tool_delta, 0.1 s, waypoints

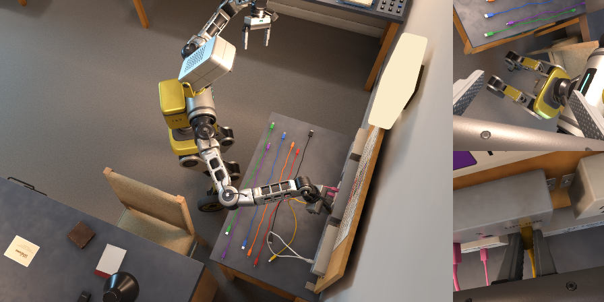R 296 1598 469, 53 81 -23, -39 -1 -92, 14. L 22 1358 1159, -12 82 -56, -77 -43 -47, 110. Base. Camera 1823, -7 90 43, 100 8 0

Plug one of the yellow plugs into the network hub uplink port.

R501500501501502500512 L501498500500500499500 B500500500
